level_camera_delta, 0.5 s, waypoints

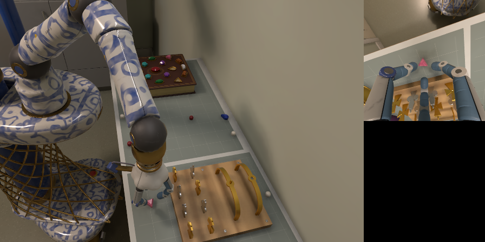R -39 659 357, 0 100 1, 55 -1 83, 35, tips 0 -25 147, 22 13 147, -22 13 147. Base. Camera 711, 5 72 70, 100 -7 0

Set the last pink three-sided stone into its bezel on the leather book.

R500516496499500499501t500500500i500500500m500500500 B500500500
